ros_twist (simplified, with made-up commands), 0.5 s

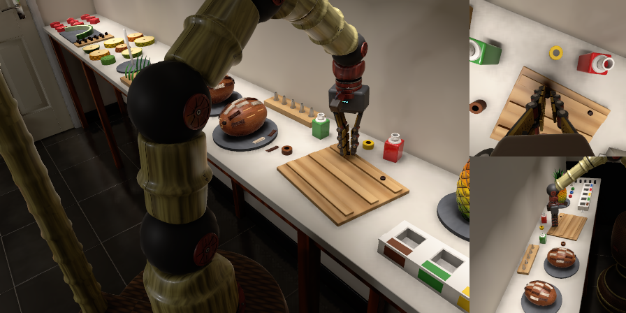R 588 -225 899, -1 -6 -100, -25 -97 6, 11. Base. Camera -356 -279 1510, 77 32 -55, 32 -94 -11

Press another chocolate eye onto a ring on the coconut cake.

twist: {linear: {x: 0.005, y: 0.140, z: 0.113}, angular: {x: -0.34, y: -0.08, z: 0.21}}
gripper: {position: 0.008}
cmd_vel: {linear: {x: 0.000, y: 0.000}, angular: {z: 0.000}}
